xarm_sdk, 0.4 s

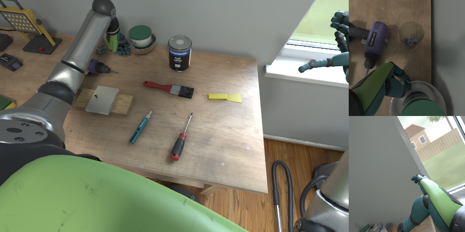R 602 -116 1171, 26 95 -20, 91 -17 38, 96, tips 15 -36 107, 21 129 107, 4 130 109, -13 130 104, -30 123 86. L 601 538 939, 67 -20 -71, 51 -58 64, 0, tips 14 -42 123, 21 -54 125, 5 -57 124, -13 -53 122, -27 -53 110. Camera 109 31 1434, 44 23 -87, 46 -89 0
right.set_servo_cartesian([602.2, -116.3, 1171.3, 117.8, -64.6, 139.2])
right.set_gripper_position(850)
right.move_thumb(14.8, -35.7, 106.9)
right.move_index(21.0, 129.1, 107.5)
right.move_middle(3.8, 129.6, 108.6)
right.move_ring(-12.7, 130.1, 104.5)
right.move_little(-29.9, 122.6, 86.5)
left.set_servo_cartesian([600.6, 537.7, 938.8, 138.2, -16.7, 55.8])
left.set_gripper_position(0)
left.move_thumb(14.4, -42.4, 123.2)
left.move_index(20.9, -54.0, 125.1)
left.move_middle(4.7, -57.4, 124.3)
left.move_ring(-12.9, -53.4, 121.5)
left.move_little(-27.2, -52.9, 109.7)

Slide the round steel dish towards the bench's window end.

right.set_servo_cartesian([571.5, -114.0, 1149.8, 117.1, -67.9, 136.0])
right.move_thumb(14.8, -34.7, 107.9)
right.move_index(21.0, 128.1, 108.5)
right.move_middle(3.8, 128.1, 109.5)
right.move_ring(-12.7, 128.6, 105.8)
right.move_little(-30.5, 123.9, 85.4)
left.set_servo_cartesian([558.3, 503.5, 948.9, 137.8, -16.9, 47.2])
left.move_thumb(22.4, -81.4, 98.2)
left.move_index(19.2, -30.8, 112.4)
left.move_middle(5.0, -46.6, 119.3)
left.move_ring(-11.9, -46.4, 118.5)
left.move_little(-27.1, -52.8, 109.7)
